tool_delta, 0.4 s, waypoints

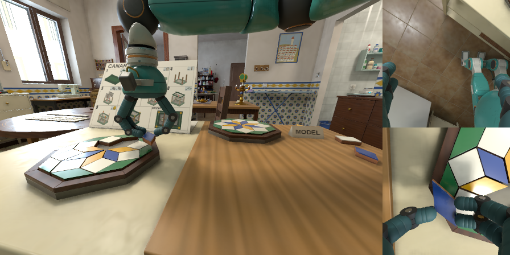R -97 105 299, 0 100 0, -100 0 -1, 20, tips 0 -20 130, 12 17 131, -12 17 130. L -401 -114 -21, 0 100 0, 95 0 32, 126, tips 0 75 145, 12 -74 147, -12 -74 147. Base. Head -19 16. Camera 155, 0 27 96, 100 0 0

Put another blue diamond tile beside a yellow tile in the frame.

R491586501499500475485t500506497i500495498m500496498 L500500500 B500500500 E501500
